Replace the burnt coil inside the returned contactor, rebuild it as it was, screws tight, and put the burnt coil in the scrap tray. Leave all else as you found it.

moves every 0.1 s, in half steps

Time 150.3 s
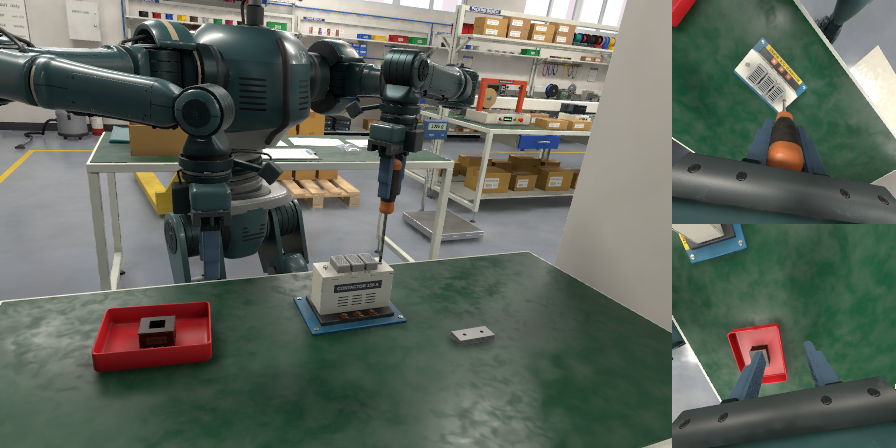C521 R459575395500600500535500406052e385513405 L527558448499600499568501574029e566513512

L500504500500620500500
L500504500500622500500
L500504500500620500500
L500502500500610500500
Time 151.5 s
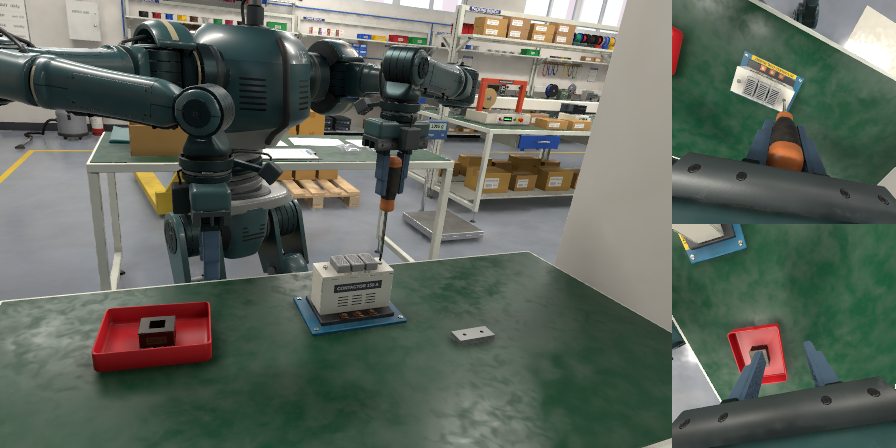C521 R459575395500600500535500406052e385513405 L527557448499600500579501562029e566512512

L502500501500382500500e501492503
L500498500500384500500
L500498500500384500500
L500500500500382500500
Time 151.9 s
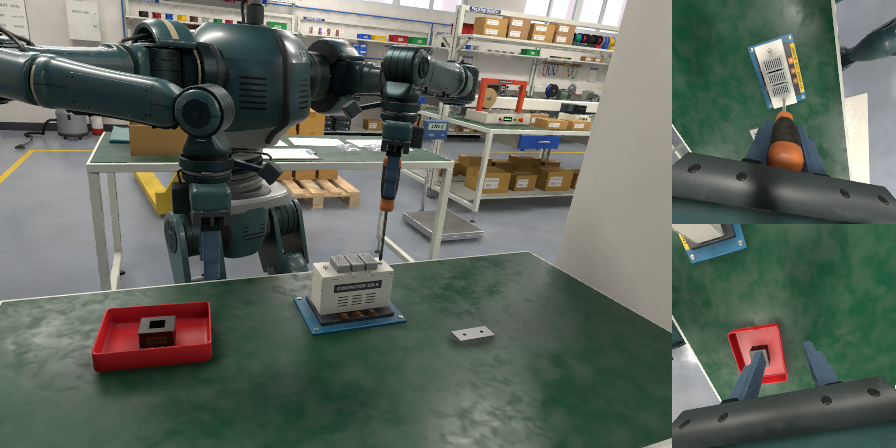C521 R459575395500600500535500406052e385513405 L527557448499600500503500600029e566511512

L500500500501382498500
L500500500501382498500e498488499
L500500500500382500500
L500498500500390500500
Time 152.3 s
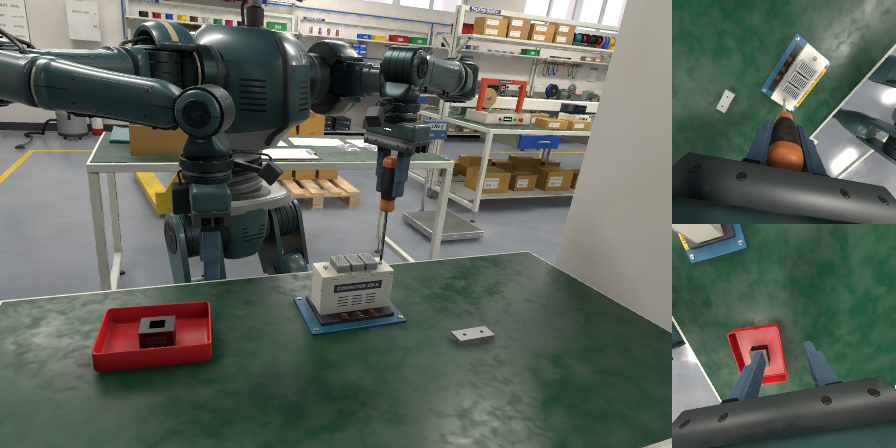C521 R459576395500600500535500406052e385514405 L527557448500600500424500566029e566509512

L500498500500432500500
L500500500500474500500
hold
hold
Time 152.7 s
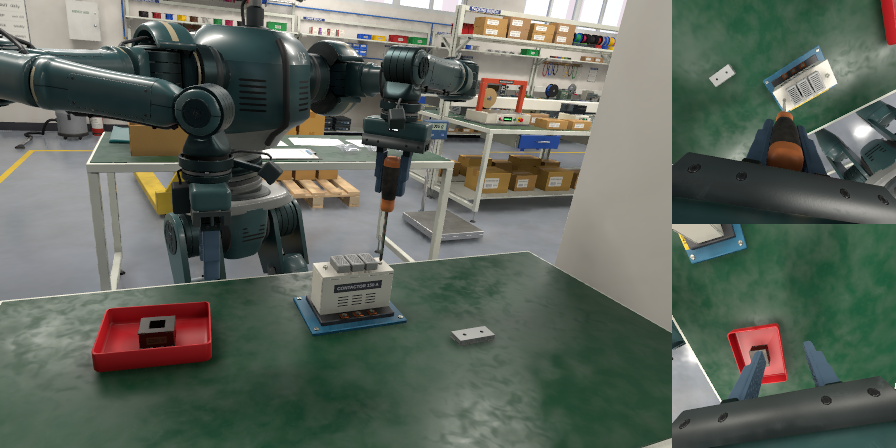C521 R459575395500600500535500406052e385514405 L527557448500600500408500540029e566509512

L500500500500452500500
L499500502501402498500
L500500500501384498500
L498498499500384500500
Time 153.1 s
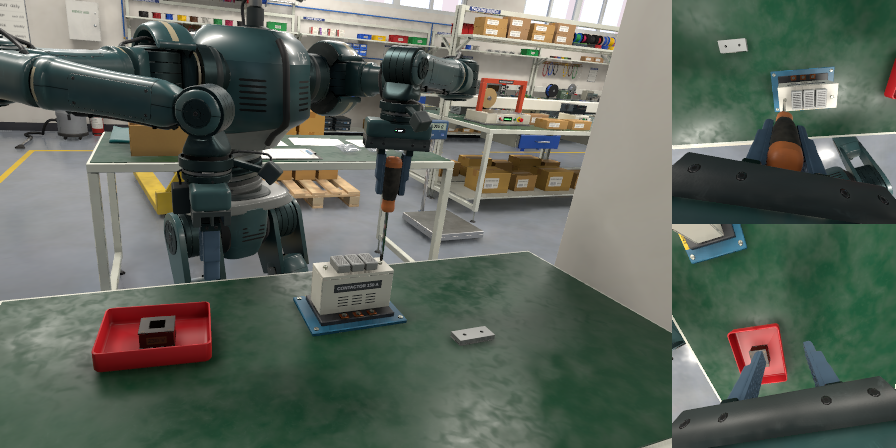C521 R459575395500600500535500406052e385514405 L527557448500600500401500484029e566508512

L500498500500382500500
L500500500500384500500
L500502500502382501500
L500502500503390499500e499486502
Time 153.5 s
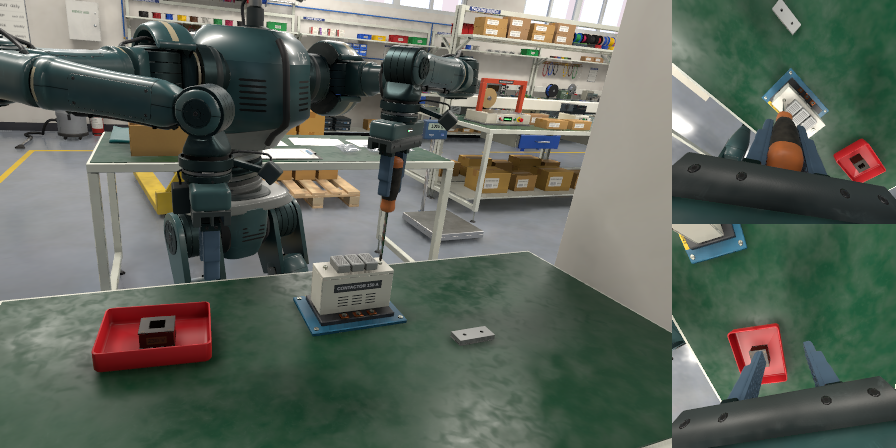C521 R459575395500600500535500406052e385514405 L527557448499600501450500414029e566507512

L500506500501432498500
L500508500500484500500
L499508502500544500500
L499504502500594500500
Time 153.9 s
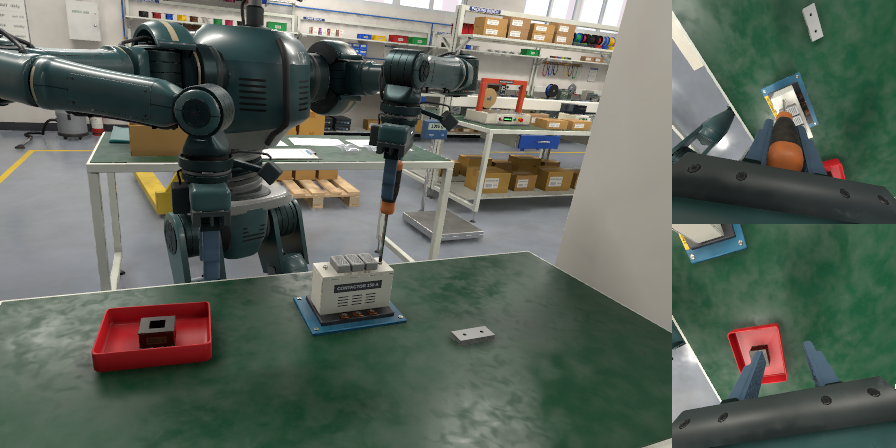C521 R459575395500600500535500406052e385514405 L527558448499600500464500407029e566506513

L500504500500616500500
L502504501502620501500
L502504501500620500500
L502504501500620500500
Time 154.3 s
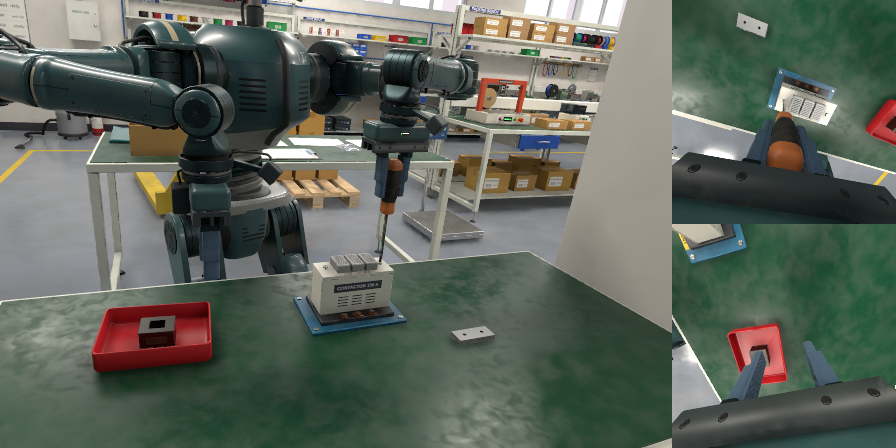C521 R459575395500600500535500406052e385514405 L527558448500600500406500466029e566508512

L500504500500622500500
L500504500500620500500
L500504500500620500500
L502504501500620500500
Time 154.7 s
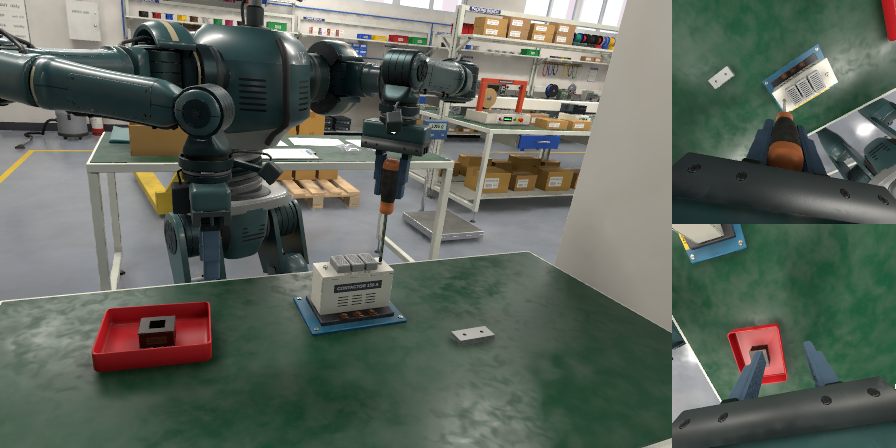C521 R459575395500600500535500406052e385514405 L527558448500600500409500542029e566510512

L502504501500620500500
L500504500500622500500
L500504500500620500500
L500504500500618500500
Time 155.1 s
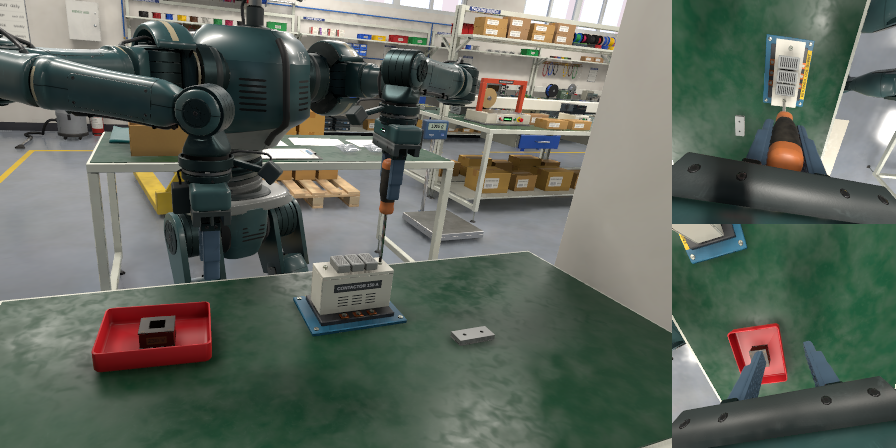C521 R459575395500600500535500406052e385514405 L527558448500600500486500599029e566511512

L500504500500620500500
L500504500500622500500
L500504500500622500500e500500500
L500504500499620502500
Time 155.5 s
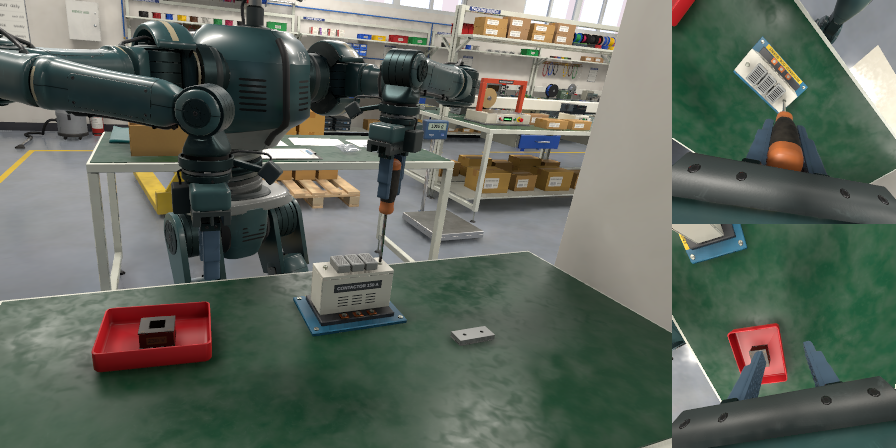C521 R459575395500600500535500406052e385514405 L527558448500600499568501573029e566512512

L500504500499620502500
L500504500500620500500
L500504500500622500500
L500502500500610500500
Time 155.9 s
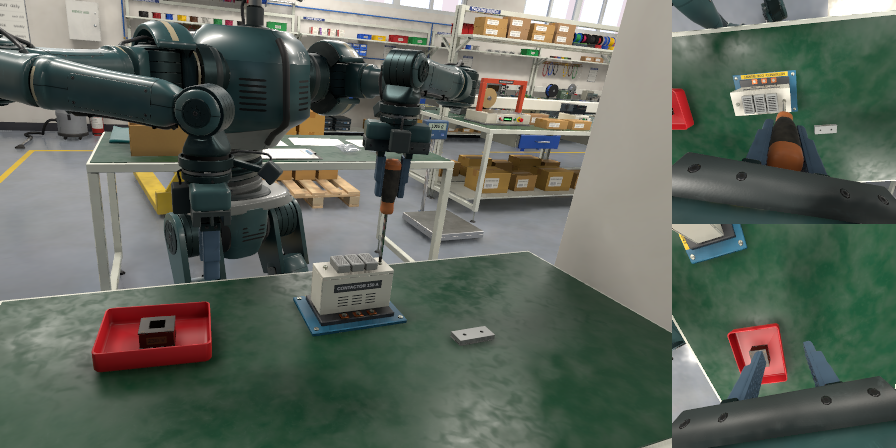C521 R459575395500600500535500406052e385514405 L527558448499600500600501494029e566512512

L500498500500568500500
L500492500500512500500
L500490500500452500500
L500494500500406500500
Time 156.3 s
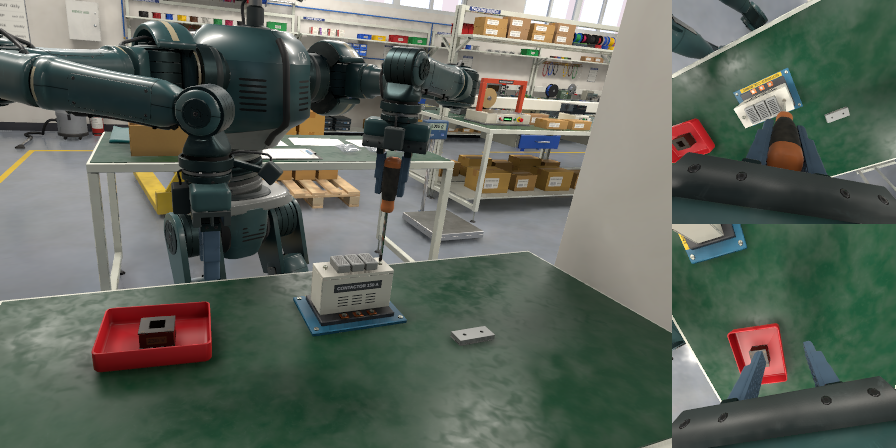C521 R459575395500600500535500406052e385514405 L527557448499600500598501481029e566512512

L500500500502388501500
L500500500502382501500
L500500500501382498500e500488500
L500500500501384498500
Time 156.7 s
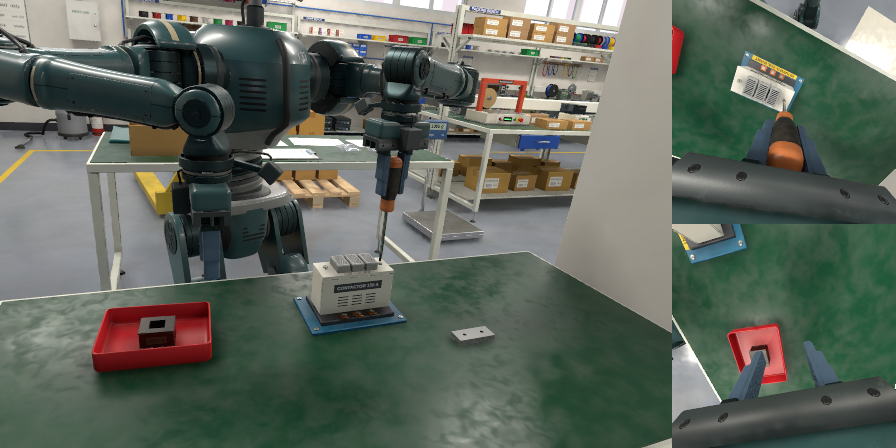C521 R459575395500600500535500406052e385513405 L527557448499600500578501562029e566511512

L500500500500384500500
L500500500500382500500
L500500500500382500500
L500500500501384498500
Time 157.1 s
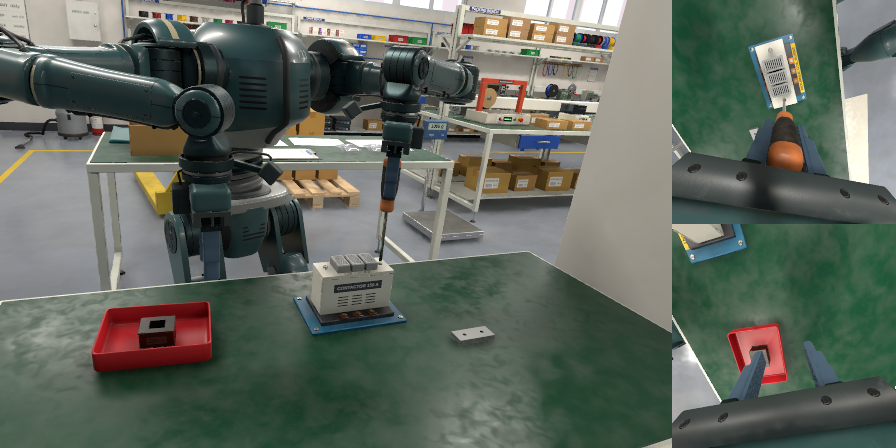C521 R459575395500600500535500406052e385513405 L527557448499600500502500600029e566510512

L500498500501384498500
L500498500500382500500e499488502
L499500502500382500500
L502500501500382500500
